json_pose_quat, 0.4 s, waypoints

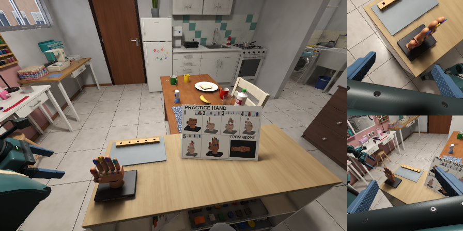R 299 -150 571, 42 84 -35, 90 -43 3, 110. L 235 477 259, 46 -18 -87, -38 -93 -1, 110. Base. Camera 112 27 637, 77 25 -59, 31 -95 0
{"right": {"position": [0.299, -0.150, 0.571], "rotation": [0.292, -0.691, -0.444, -0.490], "gripper": 0.110}, "left": {"position": [0.235, 0.477, 0.259], "rotation": [0.046, 0.948, -0.187, 0.254], "gripper": 0.110}, "base": [0.000, 0.000, 0.000]}

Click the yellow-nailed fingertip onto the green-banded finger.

{"done": true}
